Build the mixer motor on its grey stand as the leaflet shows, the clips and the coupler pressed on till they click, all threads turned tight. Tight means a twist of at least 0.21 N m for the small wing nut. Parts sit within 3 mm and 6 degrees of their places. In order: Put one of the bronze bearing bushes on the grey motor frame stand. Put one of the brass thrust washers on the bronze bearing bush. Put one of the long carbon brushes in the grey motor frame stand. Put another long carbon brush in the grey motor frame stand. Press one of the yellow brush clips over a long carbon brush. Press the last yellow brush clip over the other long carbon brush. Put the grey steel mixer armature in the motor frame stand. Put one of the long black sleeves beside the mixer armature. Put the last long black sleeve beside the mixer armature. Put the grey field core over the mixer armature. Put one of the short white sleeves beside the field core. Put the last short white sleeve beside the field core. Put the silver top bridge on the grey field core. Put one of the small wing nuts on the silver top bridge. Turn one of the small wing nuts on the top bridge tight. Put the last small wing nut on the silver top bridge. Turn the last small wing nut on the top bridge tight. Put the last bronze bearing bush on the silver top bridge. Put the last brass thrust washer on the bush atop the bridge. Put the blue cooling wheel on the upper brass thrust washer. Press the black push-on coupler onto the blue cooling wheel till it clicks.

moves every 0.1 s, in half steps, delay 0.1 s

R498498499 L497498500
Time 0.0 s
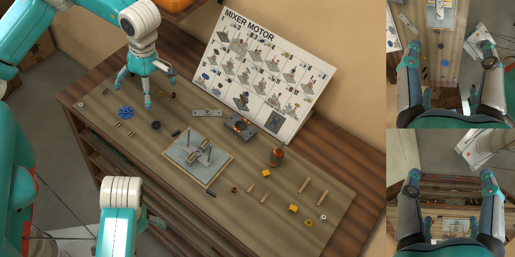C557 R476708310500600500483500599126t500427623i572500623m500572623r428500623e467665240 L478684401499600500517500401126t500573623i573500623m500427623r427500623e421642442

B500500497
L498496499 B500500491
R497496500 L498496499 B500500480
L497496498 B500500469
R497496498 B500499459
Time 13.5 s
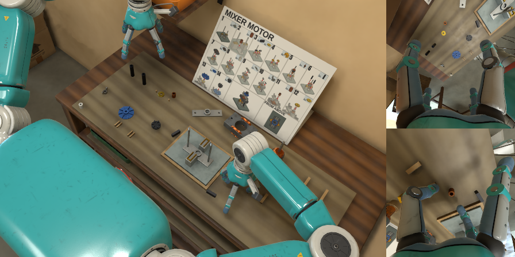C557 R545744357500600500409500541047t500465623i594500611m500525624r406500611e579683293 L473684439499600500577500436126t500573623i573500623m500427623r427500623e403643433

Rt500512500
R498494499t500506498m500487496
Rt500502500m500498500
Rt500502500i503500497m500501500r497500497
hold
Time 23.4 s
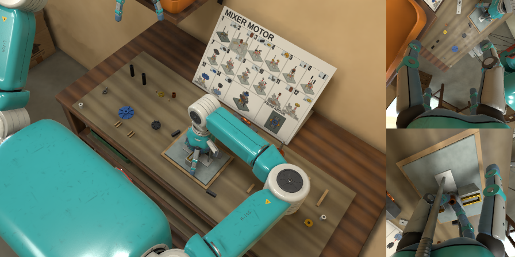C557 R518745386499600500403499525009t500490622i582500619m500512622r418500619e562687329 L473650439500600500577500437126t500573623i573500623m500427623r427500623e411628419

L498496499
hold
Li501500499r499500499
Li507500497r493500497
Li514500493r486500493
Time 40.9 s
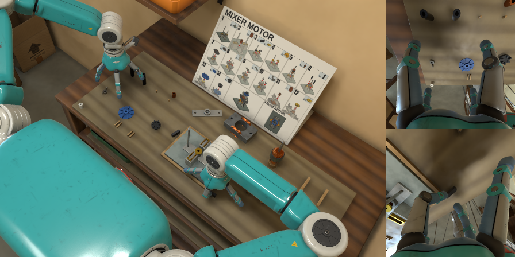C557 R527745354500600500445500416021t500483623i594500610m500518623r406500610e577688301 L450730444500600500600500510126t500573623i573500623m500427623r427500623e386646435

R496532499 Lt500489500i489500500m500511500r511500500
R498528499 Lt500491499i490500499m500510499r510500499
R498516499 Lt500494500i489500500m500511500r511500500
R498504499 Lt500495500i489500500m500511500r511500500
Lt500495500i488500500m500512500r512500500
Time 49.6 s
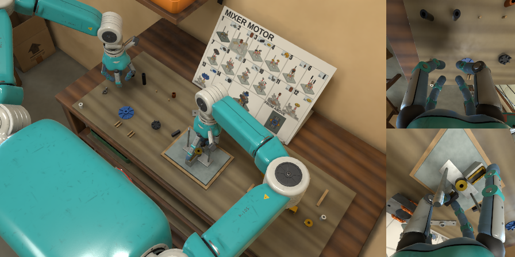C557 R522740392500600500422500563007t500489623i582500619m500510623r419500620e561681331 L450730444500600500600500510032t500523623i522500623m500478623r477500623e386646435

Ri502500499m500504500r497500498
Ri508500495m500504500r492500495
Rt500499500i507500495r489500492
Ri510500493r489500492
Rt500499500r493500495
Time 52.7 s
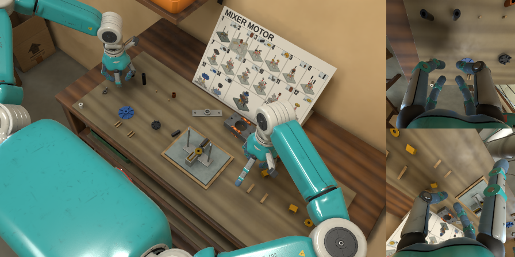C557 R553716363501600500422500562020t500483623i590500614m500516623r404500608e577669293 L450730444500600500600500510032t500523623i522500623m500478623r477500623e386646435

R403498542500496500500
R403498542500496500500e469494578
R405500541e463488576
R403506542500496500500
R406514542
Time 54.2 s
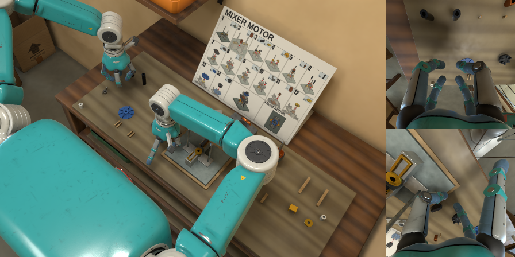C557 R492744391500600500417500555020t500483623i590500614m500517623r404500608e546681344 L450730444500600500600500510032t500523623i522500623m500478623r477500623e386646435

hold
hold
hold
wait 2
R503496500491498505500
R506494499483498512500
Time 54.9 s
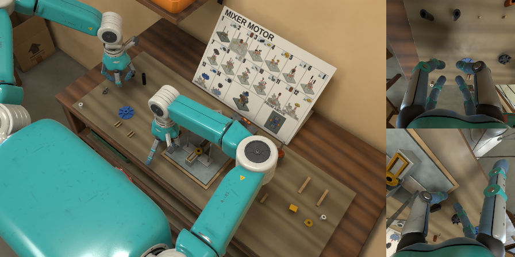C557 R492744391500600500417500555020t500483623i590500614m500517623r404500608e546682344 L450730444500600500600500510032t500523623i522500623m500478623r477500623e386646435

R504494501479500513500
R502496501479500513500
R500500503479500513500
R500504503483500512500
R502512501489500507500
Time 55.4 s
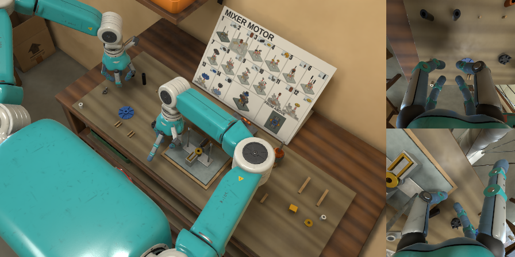C557 R492744391488598482416500555020t500483623i590500614m500517623r404500608e544686346 L450730444500600500600500510032t500523623i522500623m500478623r477500623e386646435

R500522500
R498524499
R498520499
hold
hold
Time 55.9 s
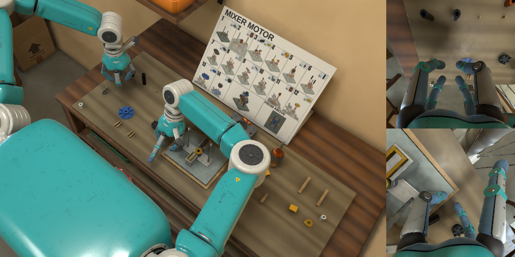C557 R492749392485596477416500555020t500483623i590500614m500517623r404500608e543691346 L450730444500600500600500510032t500523623i522500623m500478623r477500623e386646435

Rt500500501
hold
hold
R498480499
R498462499
R498464496509500495500
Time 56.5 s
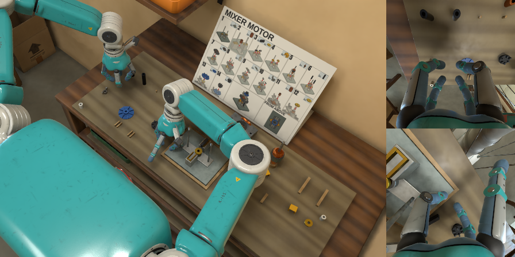C557 R492747392486596477416501555020t500483623i590500614m500517623r404500608e543690346 L450730444500600500600500510032t500523623i522500623m500478623r477500623e386646435

R497482495517500488500
R497494495521500487500e512476492
R498496496521500487500
R498496496521500487500
R498498496519500487500
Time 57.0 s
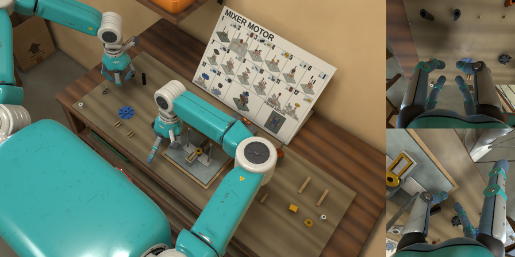C557 R492744391496600493416500555020t500483623i590500614m500517623r404500608e546684345 L450730444500600500600500510032t500523623i522500623m500478623r477500623e386646435

R497498497512500492500
R498498499
hold
hold
R499494502483500512500
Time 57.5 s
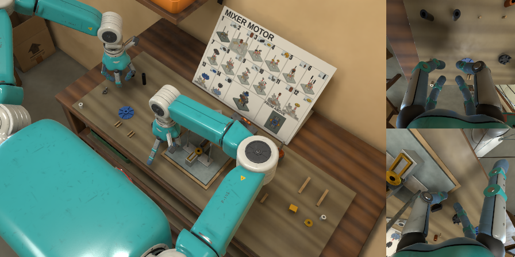C557 R492744391501600500416500555020t500483623i590500614m500517623r404500608e546682344 L450730444500600500600500510032t500523623i522500623m500478623r477500623e386646435

R498492506465500523500
R499496507467500522500
R502502504477500515500
R500512500488500508500
R498522499
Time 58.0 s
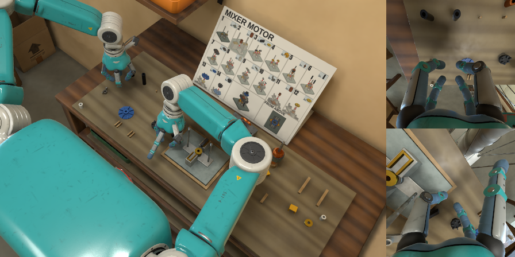C557 R492744392486596478416500555020t500483623i590500614m500517623r404500608e543687346 L450730444500600500600500510032t500523623i522500623m500478623r477500623e386646435

R500524500
R500520500
hold
hold
hold
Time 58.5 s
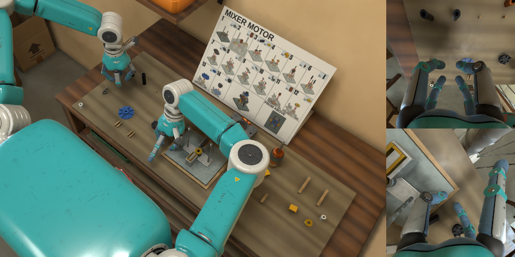C557 R492749392485596477416500555020t500483623i590500614m500517623r404500608e543691347 L450730444500600500600500510032t500523623i522500623m500478623r477500623e386646435

R491498492
R483498486e500494500
R478498482
R480496484
R480498484
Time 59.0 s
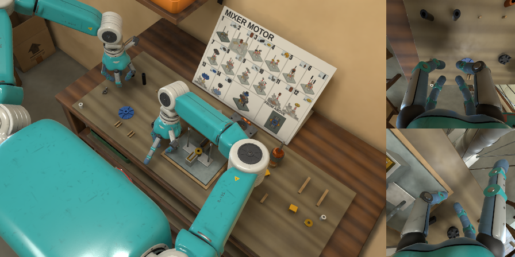C557 R489749390485596477416500555020t500483623i590500614m500517623r404500608e543690347 L450730444500600500600500510032t500523623i522500623m500478623r477500623e386646435

R481498485
R488498490
hold
hold
hold
R483498486
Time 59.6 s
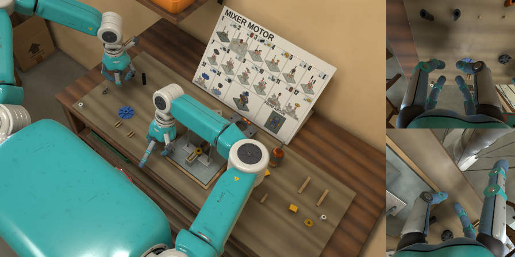C557 R486749387485596477416500555020t500483623i590500614m500517623r404500608e543690347 L450730444500600500600500510032t500523623i522500623m500478623r477500623e386646435

R469498475
R468496476
R477496484
R489498491
hold
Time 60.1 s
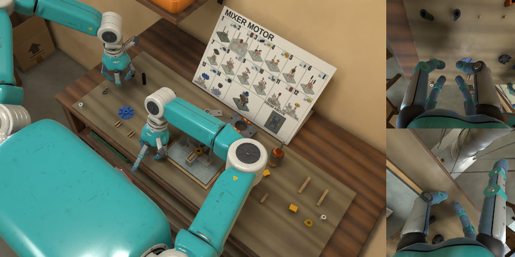C557 R480749383485596477416500555020t500483623i590500614m500517623r404500608e542690347 L450730444500600500600500510032t500523623i522500623m500478623r477500623e386646435

R501492498
R503484503
R502470501
R500462500
R498468496509500495500
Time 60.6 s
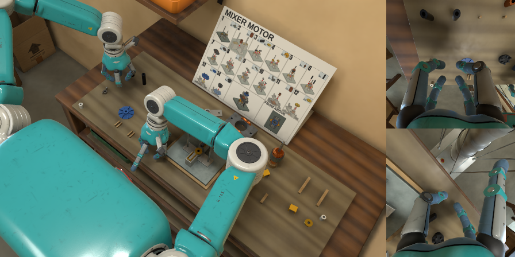C557 R481746383485596477416500555020t500483623i590500614m500517623r404500608e542689347 L450730444500600500600500510032t500523623i522500623m500478623r477500623e386646435

R497480495517500488500
R497488495520500485500e503468497
R497494495521500487500e497472500
R498498496521500487500
R497500497520500488500
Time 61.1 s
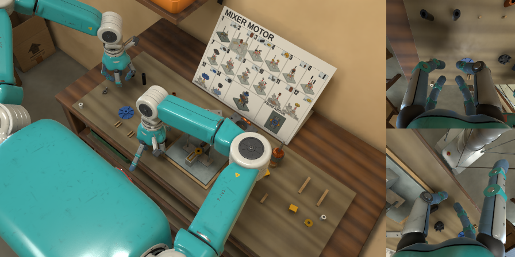C557 R480741383494599491416500555020t500483623i590500614m500517623r404500608e542681347 L450730444500600500600500510032t500523623i522500623m500478623r477500623e386646435

R498500499512500492500
hold
hold
hold
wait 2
R516502531500514500500t500501500i507500494m500499500
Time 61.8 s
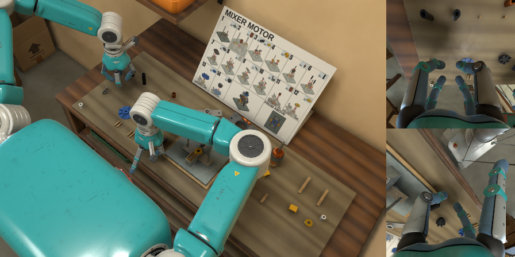C557 R480742383500600500416500555020t500483623i590500614m500517623r404500608e542679347 L450730444500600500600500510032t500523623i522500623m500478623r477500623e386646435

R532508562500528500500
R540510574500532500500
R537508569500530500500i503500497
R523504542500520500500
R507500514
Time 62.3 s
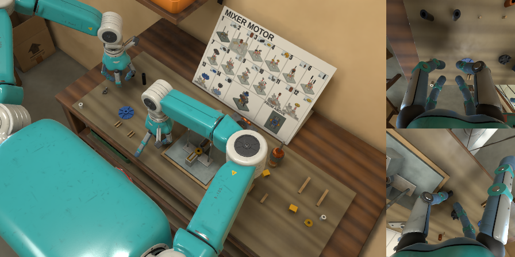C557 R488744397500600499430500571018t500484623i595500609m500516623r404500608e540682348 L450730444500600500600500510032t500523623i522500623m500478623r477500623e386646435

hold
Ri502500498
hold
Ri502500498
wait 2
R500512497500502500500i502500498
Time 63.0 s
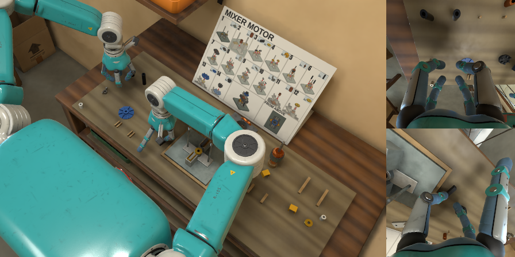C557 R489744399500600500432500573018t500484623i593500612m500516623r404500608e540682348 L450730444500600500600500510032t500523623i522500623m500478623r477500623e386646435

R501526498501504498500e500506500
R501532498i502500498
R498528499i502500498
R498518499i502500498
hold
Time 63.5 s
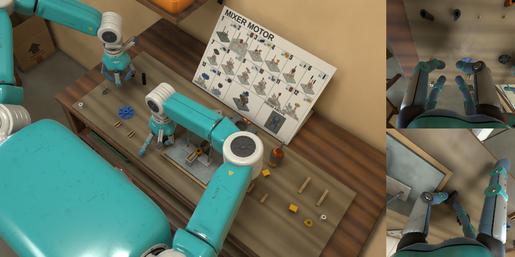C557 R489751399501600500433500575018t500484623i591500613m500516623r404500608e539685349 L450730444500600500600500510032t500523623i522500623m500478623r477500623e386646435

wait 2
Rt500506500i506500495m500495500
hold
Rt500506500m500495500
Rt500506500m500494500
Rt500506500m500495500
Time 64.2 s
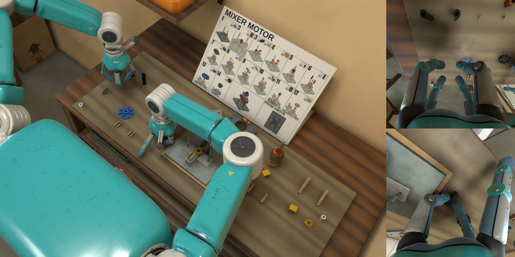C557 R489752399501600500433500575009t500490624i595500610m500512623r404500608e539685349 L450730444500600500600500510032t500523623i522500623m500478623r477500623e386646435

Rt500503500
Rt500505496m500492495r501500501
Rt500510493i497500502m500484490r503500503
Rt500514490i494500505m500480486r505500504
Rr505500504
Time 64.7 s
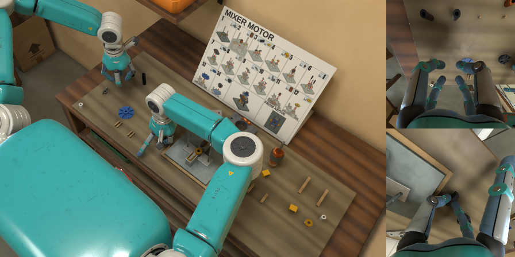C557 R489752399501600500433500575004t500492624i595500609m500509623r405500609e539685349 L450730444500600500600500510032t500523623i522500623m500478623r477500623e386646435

Rt500514491i495500504m500481488r505500504
Ri495500504r505500504
Ri494500504r506500504
hold
Ri496500502r506500504
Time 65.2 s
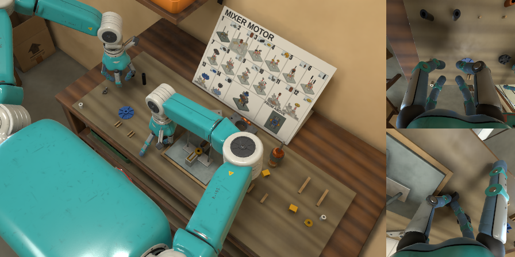C557 R489752399501600500433500575002t500493623i588500616m500508623r412500615e539685349 L450730444500600500600500510032t500523623i522500623m500478623r477500623e386646435

R498484499i496500503r506500503
R498462499i495500503r506500503
R498434499r506500503
R498410499i499500500r505500502
R500396497i499500500r504500502
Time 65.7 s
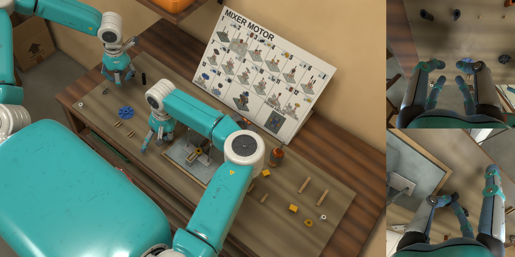C557 R489745399501600500433500575002t500493623i580500620m500508623r420500620e540682348 L450730444500600500600500510032t500523623i522500623m500478623r477500623e386646435

R501392496499496502500
R515402484500494503500t500514492i497500501e515448481
R538418469500490500500e535454467
R562442453500488500500i497500501e556472453
R574470442500488500500e571490442
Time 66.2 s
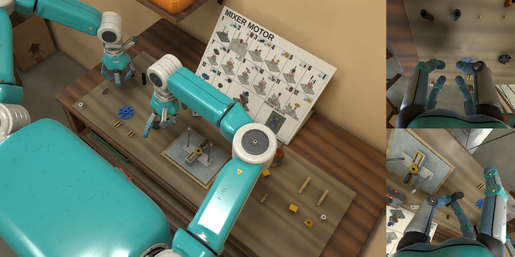C557 R493719396500600500430500572002t500493623i578500621m500508623r424500621e543668344 L450730444500600500600500510032t500523623i522500623m500478623r477500623e386646435

R577498441500490500500e572502437
R573524443500490500500
R554554456498492499500
R529580477498494499500
R510582490
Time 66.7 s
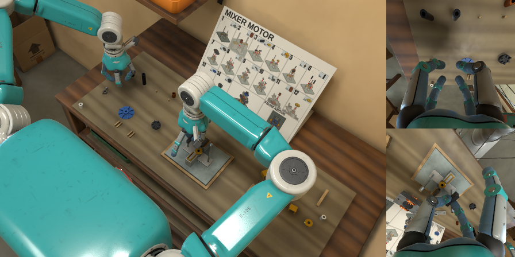C557 R512722382500600501424500565002t500493623i576500621m500508623r424500621e561670329 L450730444500600500600500510032t500523623i522500623m500478623r477500623e386646435

R503566497
R498538499
R498516499
hold
hold
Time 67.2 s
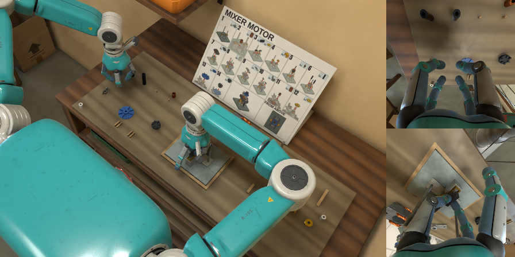C557 R513737381500600500423500564002t500493623i576500621m500508623r424500621e563679328 L450730444500600500600500510032t500523623i522500623m500478623r477500623e386646435

R498496499
Ri508500496r492500496
hold
Ri508500496r492500496
Ri508500495r492500495
Ri507500495r492500495
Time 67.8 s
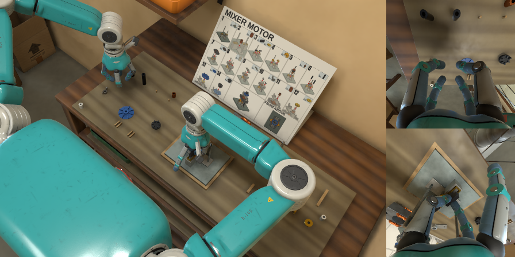C557 R513736381500600500423500564002t500493623i584500618m500508623r417500618e563679328 L450730444500600500600500510032t500523623i522500623m500478623r477500623e386646435

Ri506500496
Ri506500496r494500496
hold
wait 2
R500504497500498500500
R501510496
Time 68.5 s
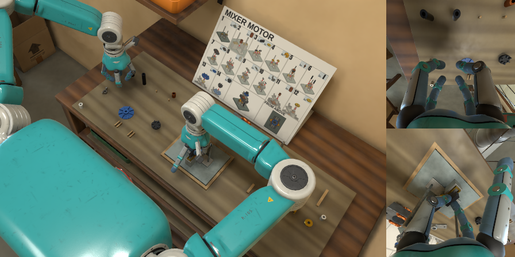C557 R513736381500600500423500564002t500493623i593500611m500508623r407500611e563679328 L450730444500600500600500510032t500523623i522500623m500478623r477500623e386646435

R500510497
R498508499
hold
R497500500
R496500502
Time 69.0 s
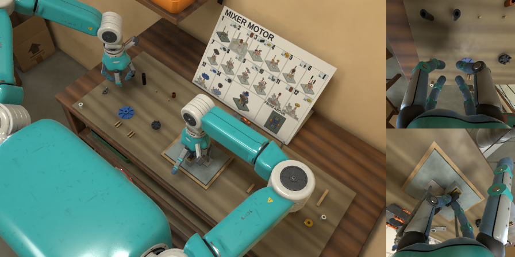C557 R513739381500600500422500563002t500493623i593500611m500508623r407500611e563680328 L450730444500600500600500510032t500523623i522500623m500478623r477500623e386646435

R496502502
hold
hold
R498498499
R500498497
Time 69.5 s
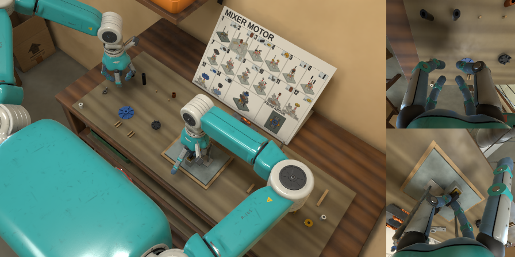C557 R513739381500600500422500563002t500493623i593500611m500508623r407500611e563681329 L450730444500600500600500510032t500523623i522500623m500478623r477500623e386646435

R500498497
hold
hold
R498498496
hold
R497498497
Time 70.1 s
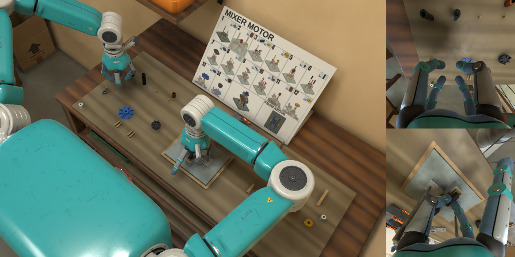C557 R513740381500600500422500563002t500493623i593500611m500508623r407500611e563681328 L450730444500600500600500510032t500523623i522500623m500478623r477500623e386646435

hold
hold
hold
Rt500507496i501500499m500490495r499500499
Rt500499500i499500500m500499500r499500500
Rt500498500i500500501m500501500
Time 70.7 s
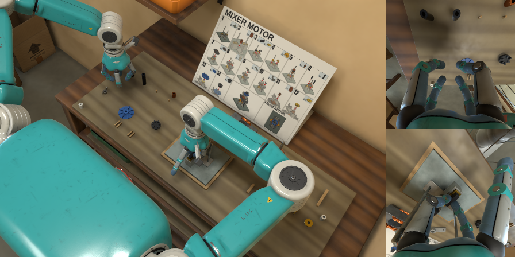C557 R513740380500600500422500563003t500492623i593500611m500509623r407500611e563681328 L450730444500600500600500510032t500523623i522500623m500478623r477500623e386646435

Rt500498500m500503500
R500498497t500497499m500504499r501500501
Rt500492499i501500500m500508499r499500499
Rt500486500i503500498m500514500r498500498
Rt500488500i503500498r497500497
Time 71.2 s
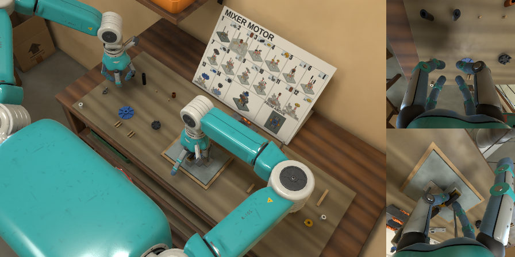C557 R513740380500600500422500563015t500485623i593500611m500514622r407500612e563681328 L450730444500600500600500510032t500523623i522500623m500478623r477500623e386646435

Ri502500498
Rr498500498
hold
Ri503500498r496500496
Ri502500498
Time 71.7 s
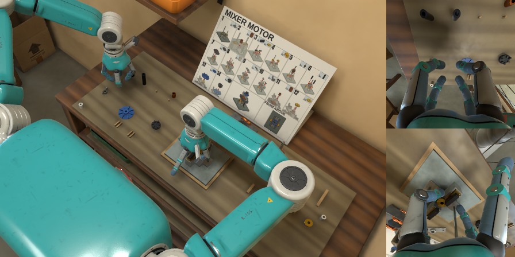C557 R513740380500600500422500563036t500475623i594500611m500525623r409500613e563681328 L450730444500600500600500510032t500523623i522500623m500478623r477500623e386646435

Ri503500497
R498484499i501500499
R500458497
R516450480500490500500
R543460450500474500500e538476441
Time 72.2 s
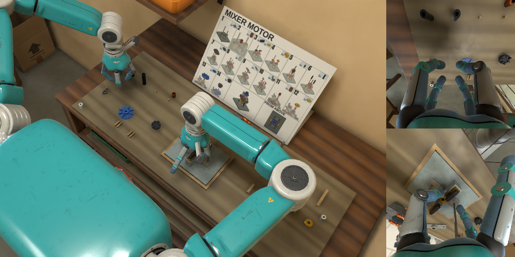C557 R513735380500600500422500562036t500475623i596500608m500525623r408500612e563679328 L450730444500600500600500510032t500523623i522500623m500478623r477500623e386646435

R572480435500462500500e549486418
R586498436500458500500
R595512456500456500500
R602520483500456500500
R606526504500456500500
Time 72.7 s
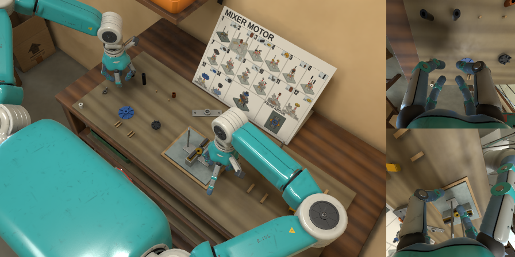C557 R535733366500600500405500531036t500475623i596500609m500525623r408500612e574677308 L450730444500600500600500510032t500523623i522500623m500478623r477500623e386646435

R605530514500458500500
R605532517500456500500
R604530518501456498500
R593526516501462498500
R568518512501472498500e500508503
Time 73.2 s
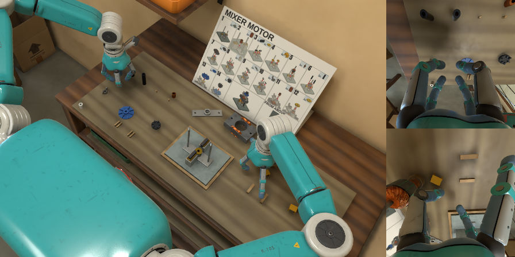C557 R563742370499600500400499492036t500475623i596500609m500525623r408500612e577683300 L450730444500600500600500510032t500523623i522500623m500478623r477500623e386646435

R539510506501482498500e499498504
R516500503e500502500
Re500502500
R497500497
hold
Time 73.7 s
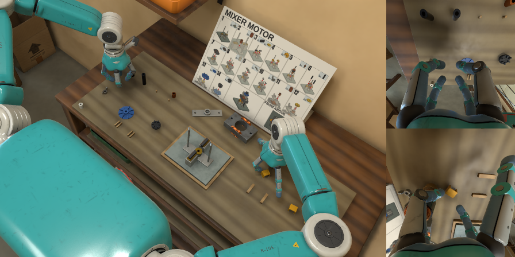C557 R571744372500600500402500481036t500475623i596500609m500525623r408500612e577685300 L450730444500600500600500510032t500523623i522500623m500478623r477500623e386646435

hold
hold
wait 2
R500496497498484499500
R501496496498470499500
R500498497500478500500
